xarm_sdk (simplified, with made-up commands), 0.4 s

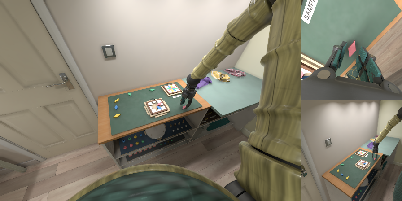R 671 -377 61, 0 0 -100, -83 -55 0, 38. Base. Camera 132 -12 642, 73 -10 -68, -14 -99 0
arm.set_servo_cartesian([671.2, -376.6, 60.6, -180.0, -0.1, -56.4])
arm.set_gripper_position(287)
base.move(0.0, 0.0, 0.0)

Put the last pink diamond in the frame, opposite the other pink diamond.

arm.set_servo_cartesian([670.6, -377.1, 44.1, -180.0, -0.1, -56.4])
arm.set_gripper_position(244)
